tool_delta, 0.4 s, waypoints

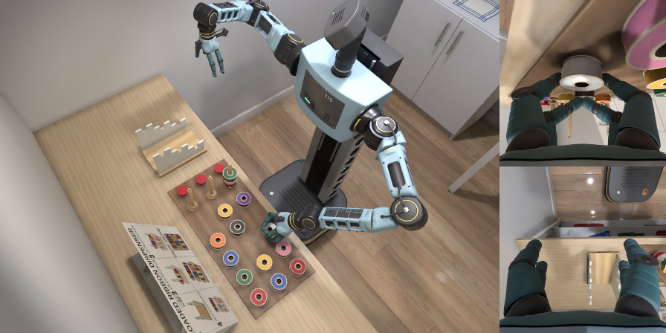R -122 1045 1122, 0 100 0, 59 0 -81, 112, tips 19 -66 131, 19 66 131, -19 66 131, -19 -66 131. L 115 1290 503, -63 77 10, -15 0 -99, 48, tips 19 31 130, 19 -34 131, -19 -6 124, -19 6 123. Base. Camera 1333, 3 86 52, 100 -4 0

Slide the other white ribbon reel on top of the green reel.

R500500500500500500500 L422462467506500507486t500492499i500514498m500485506r500515506 B500500500
